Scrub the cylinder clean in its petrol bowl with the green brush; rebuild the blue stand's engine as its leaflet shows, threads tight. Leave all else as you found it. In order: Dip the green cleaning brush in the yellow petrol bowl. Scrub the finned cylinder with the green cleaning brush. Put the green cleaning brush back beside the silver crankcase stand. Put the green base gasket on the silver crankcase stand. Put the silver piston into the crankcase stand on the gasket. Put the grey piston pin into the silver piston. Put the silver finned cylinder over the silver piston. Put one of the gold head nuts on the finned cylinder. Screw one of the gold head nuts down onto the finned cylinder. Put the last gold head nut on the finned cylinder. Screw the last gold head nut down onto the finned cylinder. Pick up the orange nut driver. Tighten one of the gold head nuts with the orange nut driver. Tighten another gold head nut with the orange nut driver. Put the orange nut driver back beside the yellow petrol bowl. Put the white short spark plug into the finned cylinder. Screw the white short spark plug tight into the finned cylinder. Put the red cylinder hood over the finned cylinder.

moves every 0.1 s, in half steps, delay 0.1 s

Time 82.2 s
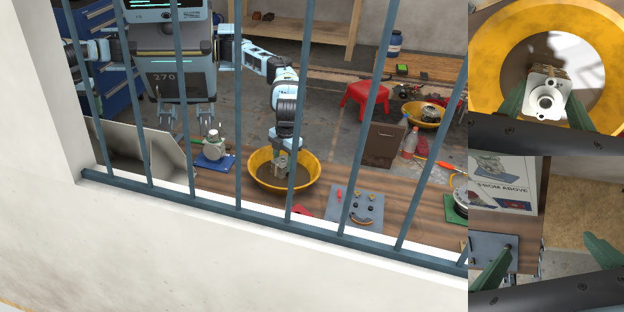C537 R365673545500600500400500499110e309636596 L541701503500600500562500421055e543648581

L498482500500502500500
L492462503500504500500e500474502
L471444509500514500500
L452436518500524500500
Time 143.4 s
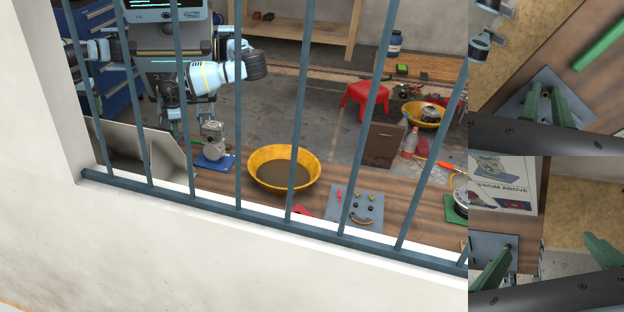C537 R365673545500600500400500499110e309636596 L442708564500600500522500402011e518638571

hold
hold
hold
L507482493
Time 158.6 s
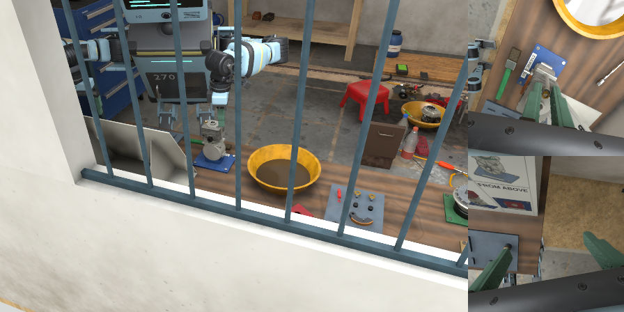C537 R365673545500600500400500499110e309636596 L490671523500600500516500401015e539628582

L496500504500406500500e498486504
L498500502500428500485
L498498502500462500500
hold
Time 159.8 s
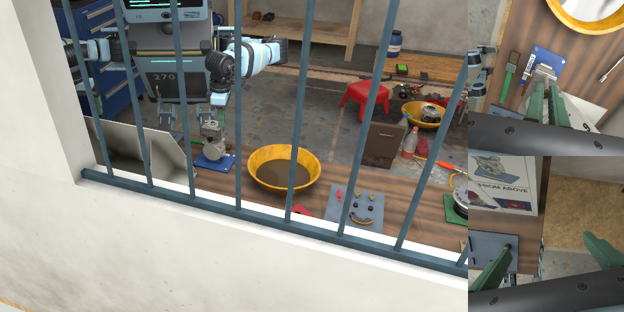C537 R365673545500600500400500499110e309636596 L490671522500600500465500406009e538629581

L496500496500614500500
L496500498500614500500e498508496
L496498498500604500500
L496498500500584500510
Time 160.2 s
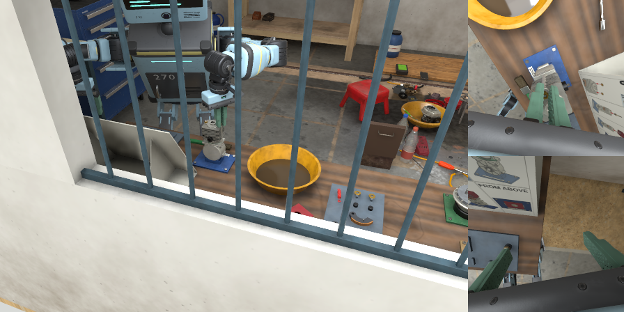C537 R365673545500600500400500499110e309636596 L489671521500600500411500454009e537631580

L498498502500548500506
L500500502500516500500
hold
hold
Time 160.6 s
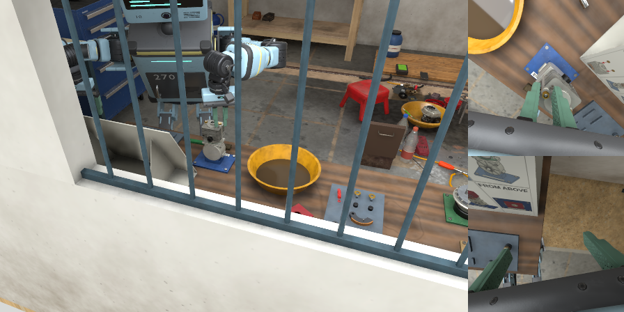C537 R365673545500600500400500499110e309636596 L488671521500600500401500484019e537632580

hold
L500500500500492500500
L502500500500450502500e502490504
L504500502500406502500
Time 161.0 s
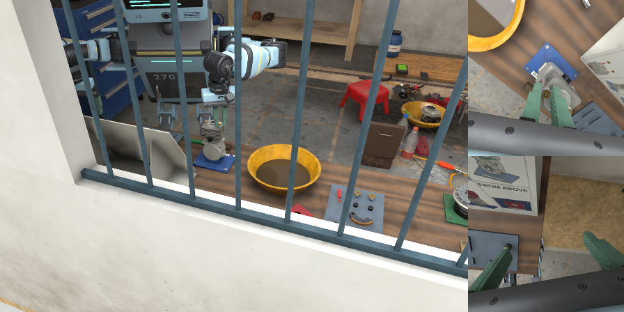C537 R365673545500600500400500499110e309636596 L488671521500600500403500476015e537632580

L506498503500386500500
L505500505502384500500e502492504
L503500506502386500500
L503500506500388500500e503486506
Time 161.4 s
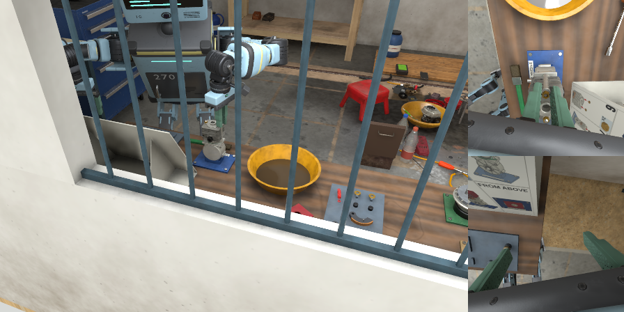C537 R365673545500600500400500499110e309636596 L489671522500600500463500407015e538630581

L501500506500388500500
L499500506500390500500e500488504
L498500504500398500500
L498500504500412500485
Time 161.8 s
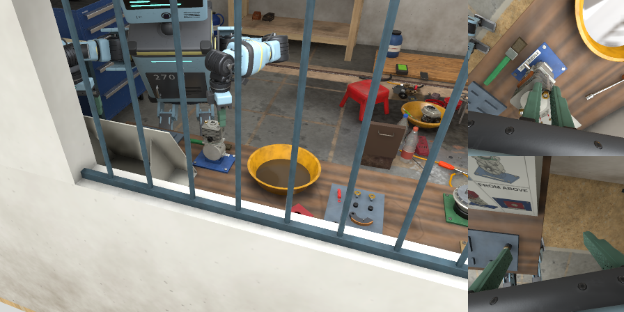C537 R365673545500600500400500499110e309636596 L489671523501600500542499409015e539627583

L498500504500444500500e500494502
L498500500500480500500
hold
L500498500500504502500
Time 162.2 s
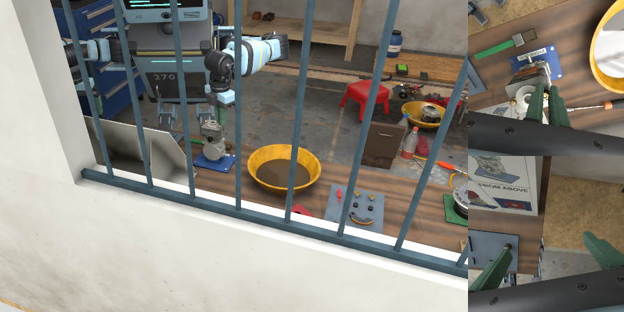C537 R366673545500600500400500499110e309636596 L489671524501600500564499423009e539626583

L500498498500538502500
L502498496500582500500e500506498
L502498496500606500500
L499498494500610500500e495508495
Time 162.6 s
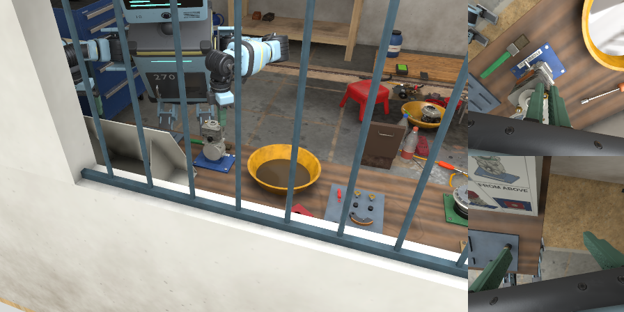C537 R365673545500600500400500499110e309636596 L490671523500600500528500404009e539627582

L497498494500612500500
L498498496498612500500e497510494
L496498496498612500500
L496498498500616500500e496504496
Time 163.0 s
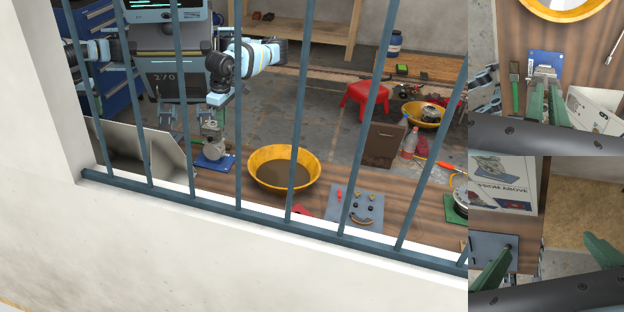C537 R365673545500600500400500499110e309636596 L489671521500600500447500416009e538630581

L494498499500610500500
L494498501500596500500
L496498502500568500510
L498498502500532500506
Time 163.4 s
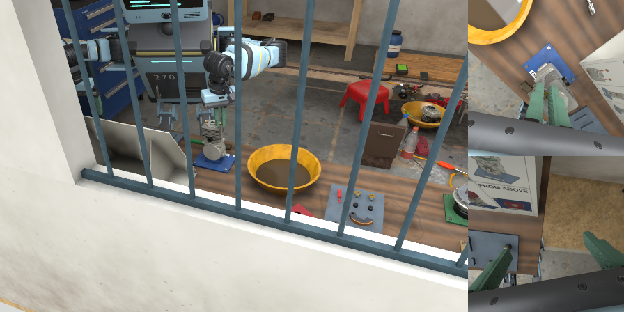C537 R365673545500600500400500499110e309636596 L488671521500600500403500476009e537631580

hold
L500500502
L502502502502472500500e503490506
L504502502502426500500
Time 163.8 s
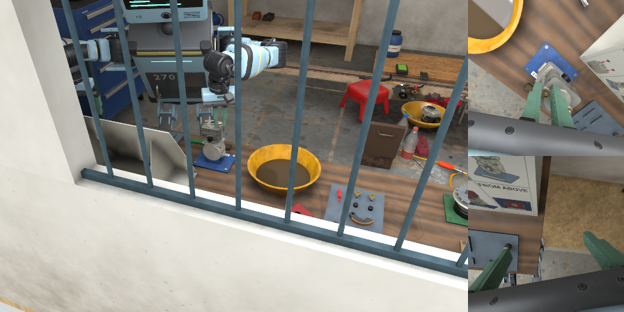C537 R365673545500600500400500499110e309636596 L488671521500600500403500476015e537631580

L504498502500392500500
L504500504500382500500e505492505
L505500505500384500500
L505500505500386500500
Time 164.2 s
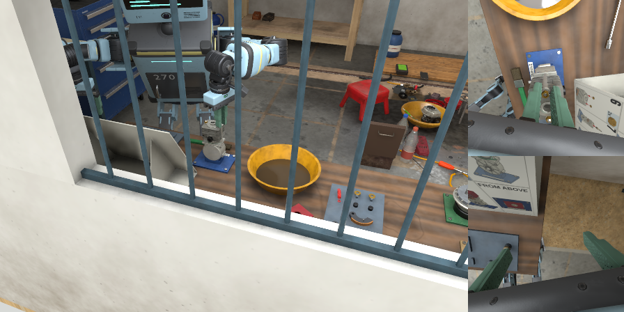C537 R365673545500600500400500499110e309636596 L489671522500600500444500417015e537630581

L503500506500388500500e505486507
L501500506500390500500
L499498506500394500500
L496500504500404500500e500492504
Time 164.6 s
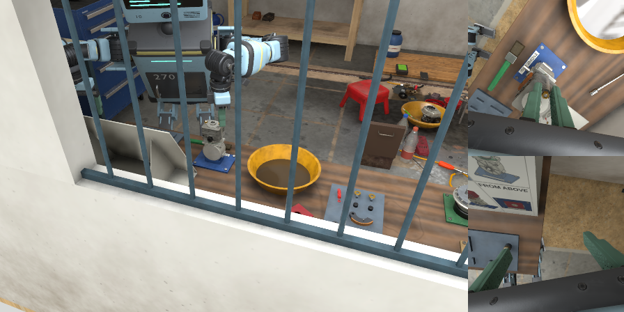C537 R365673545500600500400500499110e309636596 L490671523501600500534500406015e539627582

L496500502500426500485
L498500502500462502500
hold
hold
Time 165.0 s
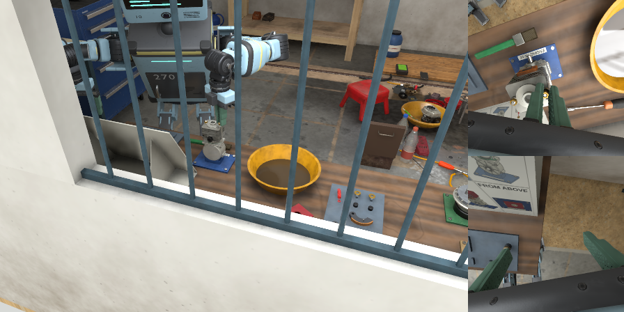C537 R365673545500600500400500499110e309636596 L489671523500600500564500423009e539626583

L500500500500518500500
L502500498500562498500e498502498
L504500496500598498500
L502500496500610500500
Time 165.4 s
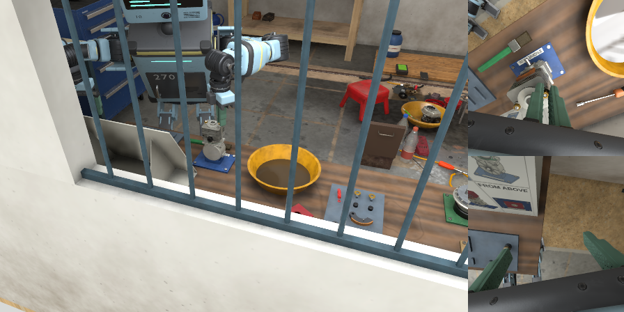C537 R365673545500600500400500499110e309636596 L489671523500600500528500404009e538627582

L502500496500612500500e497510494
L500500496500610500500
L498500496500610500500e496504496
L498500496500614500500
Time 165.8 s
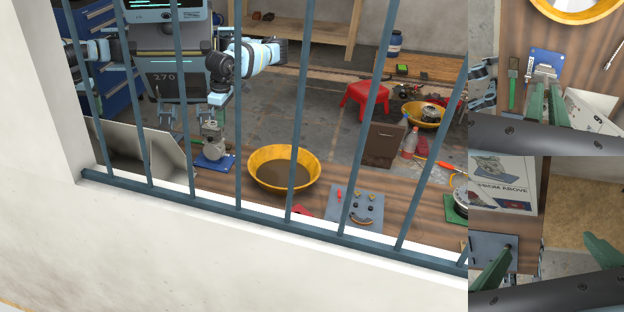C537 R365673545500600500400500499110e309636596 L489671522500600500456500410009e538629581

L496500496498616500500
L496500498498602500500e498506496
L496500500500582500500
L498500500500550500500
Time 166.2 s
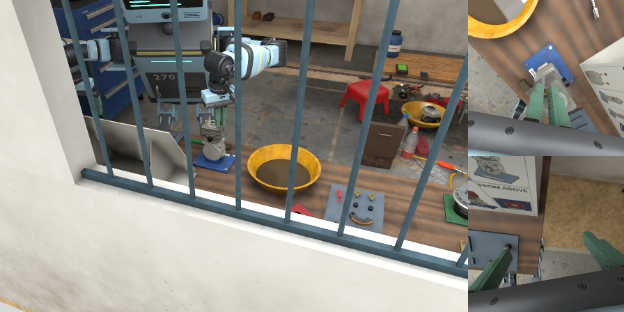C537 R365673545500600500400500499110e309636596 L488671521500600500405500469009e537631580

L500500502
hold
hold
L500500502500500500510
